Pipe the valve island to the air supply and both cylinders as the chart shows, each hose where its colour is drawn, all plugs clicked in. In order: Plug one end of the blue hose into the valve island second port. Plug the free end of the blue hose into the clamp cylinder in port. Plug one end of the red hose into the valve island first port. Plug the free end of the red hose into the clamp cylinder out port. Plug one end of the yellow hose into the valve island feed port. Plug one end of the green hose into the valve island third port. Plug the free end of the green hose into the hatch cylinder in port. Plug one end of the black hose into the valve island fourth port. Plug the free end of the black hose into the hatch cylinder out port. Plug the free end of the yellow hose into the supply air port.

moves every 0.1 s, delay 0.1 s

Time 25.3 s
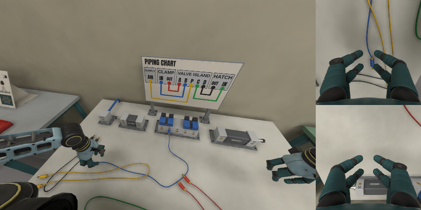C544 R614620276500600500402500519023t519481631i519519631m481519631r481481631e622557201 L417644300500600500481500402024t519520631i519481631m481480631r481520631e372552252 E511543

L487504495500495500500
hold
hold
hold
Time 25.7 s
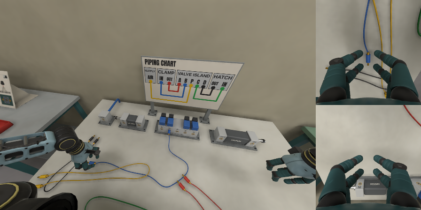C544 R614621276500600500402500519023t519481631i519519631m481519631r481481631e622557200 L413646298500600500488500401024t519520631i519481631m481480631r481520631e372550248 E511543

hold
hold
hold
L501500499
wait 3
L500505500500497500500
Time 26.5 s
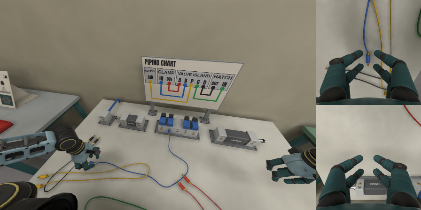C544 R614621276500600500402500519023t519481631i519519631m481519631r481481631e622557200 L413646298500600500488500401024t519520631i519481631m481480631r481520631e372550248 E511543

L500511500500493500500
L500519501500488500500
L499523502500486500500
L500522502501488500500
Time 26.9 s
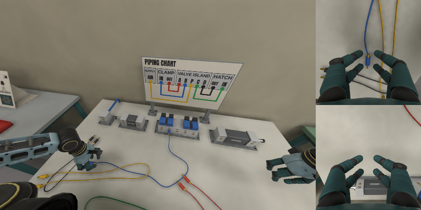C544 R614621276500600500402500519023t519481631i519519631m481519631r481481631e622557200 L413651298500600499497499400024t519520631i519481631m481480631r481520631e372551250 E511543

L499519500
L500512499
L500506499
L500502499500500500500
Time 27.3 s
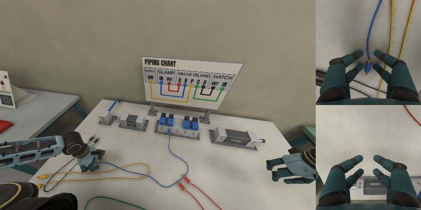C544 R614621276500600500402500519023t519481631i519519631m481519631r481481631e622557200 L413657299500600500505500400024t519520631i519481631m481481631r481520631e372555254 E511543

Lt500499500
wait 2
Lt500495500i500504500m500505500r500496500
hold
Lt500495500i500504500r500496500
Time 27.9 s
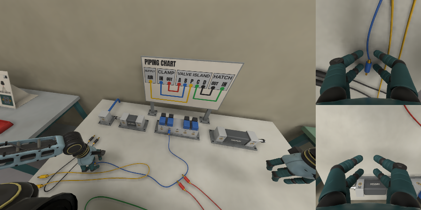C544 R614621276500600500402500519023t519481631i519519631m481519631r481481631e622557201 L413657299500600500505500400019t519518631i519482631m481482631r481518631e372555254 E511543

Lt500495500i500504500m500505500r500496500
Lt500495500i500504500m500505500r500496500
Lt500495500i500504500m500505500r500496500
Lt500495500i500504500m500500499r500501500
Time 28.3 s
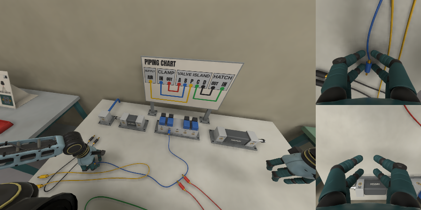C544 R614621276500600500402500519023t519481631i519519631m481519631r481481631e622557201 L413657299500600500505500400009t519512631i519487631m481485631r481515631e372555254 E511543

Lt500495500i500504500m500499500r500501500
Lt500495500i500504500
Lt500495500i500504500
Lt500495500i500505500
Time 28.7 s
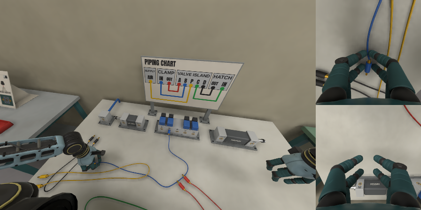C544 R614621276500600500402500519023t519481631i519519631m481519631r481481631e622557201 L413657299500600500505500400001t519507631i519490631m481484631r481515631e372555254 E511543

Lt500494500i500506500
Lt500494499i500507499
Lt500488494i500517492m500516494r500485494
Lt500478486i500531480m500531484r500470484
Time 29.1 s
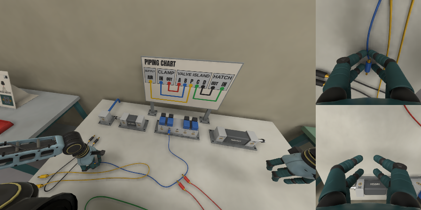C544 R614621276500600500402500519023t519481631i519519631m481519631r481481631e622557201 L413656299500600500505500400000t519506633i519490633m481485631r481515631e372555254 E511543

Lt500471480i500541469m500539474r500462475
L500496500500501500500
L500484499500503500500i500539470m500536475
L501472501500510500500
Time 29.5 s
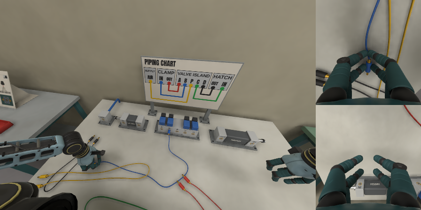C544 R614621276500600500402500519023t519481631i519519631m481519631r481481631e622557201 L413656299500600500504500400000t519505632i519492632m481489630r481512630e372555254 E511543

L504464503500520500500
L510468509500531500500
L516476518500538500500
L520487527500541500500
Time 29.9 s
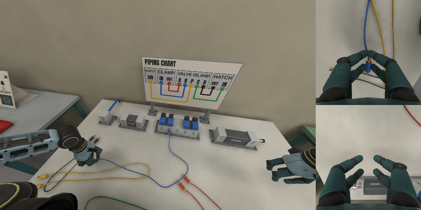C544 R614621276500600500402500519023t519481631i519519631m481519631r481481631e622557201 L415645301500600500479500402000t519505632i519492631m481489630r481512630e372551251 E511543

L522495531500542500500
L523500533500542500500
L522501533500542500500
L521501533501541500500
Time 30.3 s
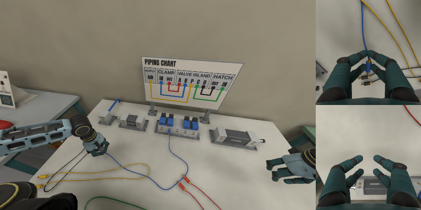C544 R614621276500600500402500519023t519481631i519519631m481519631r481481631e622557200 L423643311500600499435499424000t519505632i519492631m481489630r481512630e373557259 E511543

L521502534501541500500
L520502535501542500500
L519503536501542500500
L517503538501540500500e519515532
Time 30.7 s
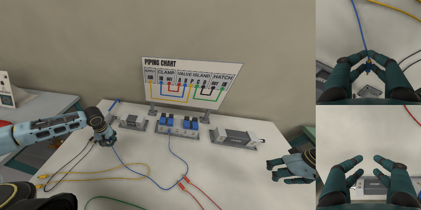C544 R614621276500600500402500519023t519481631i519519631m481519631r481481631e622557200 L430644323500600499407500464000t519504632i519492631m481489630r481512630e378566270 E511543

L516504540501536500500
L513505540501527500500
L510506537501516500500i500538471
L507505529
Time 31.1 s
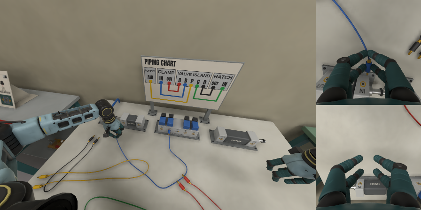C544 R614621276500600500402500519023t519481631i519519631m481519631r481481631e622557200 L435646337500600499400500503000t519504631i519492631m481489630r481512630e385571281 E511543

L504503518501502500500
L501501508
hold
hold
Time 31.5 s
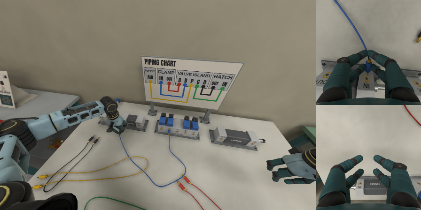C544 R614621276500600500402500519023t519481631i519519631m481519631r481481631e622557200 L437647343500600499400500507000t519504631i519492631m481489630r481512630e389574286 E511543

hold
hold
L500499502500501500500
L500499504500502500500
L500498506500502500500
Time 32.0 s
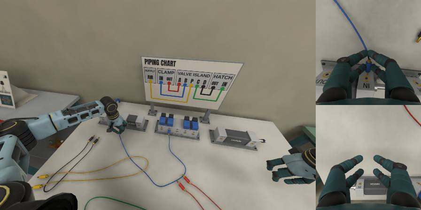C544 R614621276500600500402500519023t519481631i519519631m481519631r481481631e622557200 L437647344500600500400500507000t519504631i519492631m481489630r481512630e389574286 E511543

L500499507500502500500
L500499506
L500499505
L500499504
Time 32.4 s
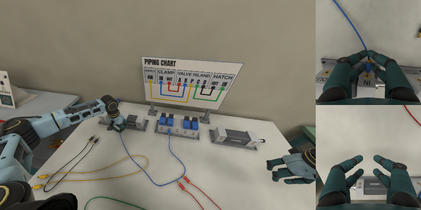C544 R614621276500600500402500519023t519481631i519519631m481519631r481481631e622557200 L437647346500600500400500509000t519504631i519492631m481489630r481512630e391574288 E511543

L501499504
L501500505
L501500506
L501499508
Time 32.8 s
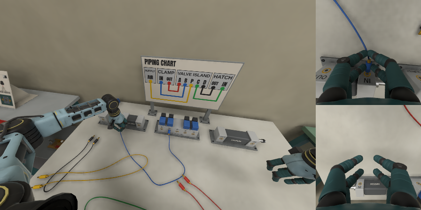C544 R614621276500600500402500519023t519481631i519519631m481519631r481481631e622557200 L437647348500600499400500509000t519504631i519492631m481489630r481512630e392574289 E511543

L501499510
L502499511
L502499511
L501499510
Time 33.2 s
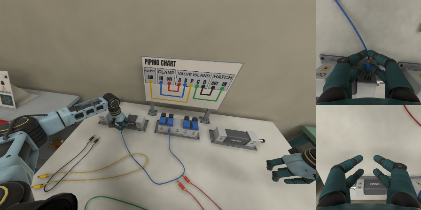C544 R614621276500600500402500519023t519481631i519519631m481519631r481481631e622557201 L438647351500600499400500509000t519504631i519492631m481489630r481512630e394575291 E511543

hold
L500500503
L499499500
L499499498
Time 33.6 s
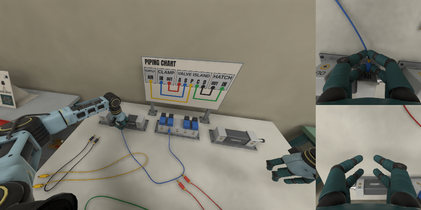C544 R614621276500600500402500519023t519481631i519519631m481519631r481481631e622557201 L438647352500600499400500509000t519504631i519492631m481489630r481512630e395576292 E511543

L499499497
hold
hold
hold
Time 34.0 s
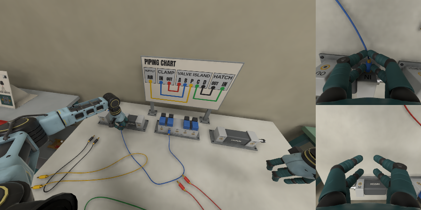C544 R614621276500600500402500519023t519481631i519519631m481519631r481481631e622557200 L438647351500600500400500509000t519504631i519492631m481489630r481512630e394575290 E511543

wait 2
L500499499t500476484i500535475m500533478r500467479
Lt500491492i500518488m500518490r500481490
L501500499t500509499i500497498m500499499r500500499
Lt500515500i500488500m500492501r500508501
Lt499515501i500486501m500491501r500508501
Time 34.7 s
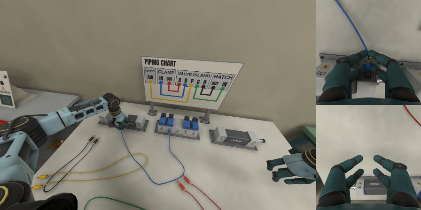C544 R614621275500600500402500519023t519481631i519519631m481519631r481481631e622557200 L438647351500600500400500509000t519507630i519492630m481488630r481513630e394575290 E511543

L500498499i500488501m500492501r500507501
L499488498t500503500i500496500m500497500r500503500
L501477495500499500500t500499500
L512471483500497500500m500501500r500499500
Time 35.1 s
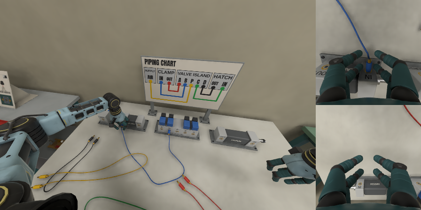C544 R614621276500600500402500519023t519481631i519519631m481519631r481481631e622557200 L438646350500600500400500509026t518521631i519479631m481479631r481520631e393575290 E511543

L527472469500493500500i500501500
L542482458500490500500
L552492451499487500500
L558500448499485500500e512507510
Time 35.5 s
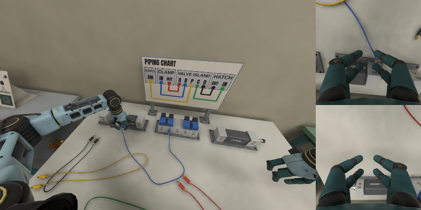C544 R614621276500600500402500519023t519481631i519519631m481519631r481481631e622557200 L445637342500600501400500503023t519520631i519480631m481480631r481520631e391573289 E511543

L559504447499485500500
L560505447499485499500
L559505446499485499500
L559505446499485499500
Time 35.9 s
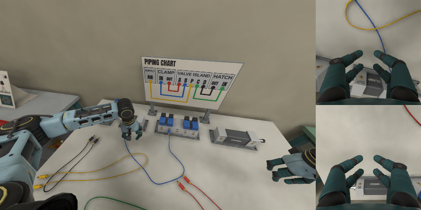C544 R614621276500600500402500519023t519481631i519519631m481519631r481481631e622557200 L465637325499600500401499485023t519519631i519480631m481480631r481519631e396576293 E511543

L559504447500485499500
L559504447500485499500
L559504447500485499500
L558504448500484499500
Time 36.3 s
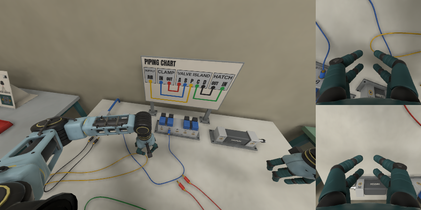C544 R614621276500600500402500519023t519481631i519519631m481519631r481481631e621557200 L486639307499600500405499468023t519519631i519480631m481480631r481519631e410584299 E511543

L558505448500484499500e562522507
L557505448500485499500
L557506448500485499500
L554507451500486499500
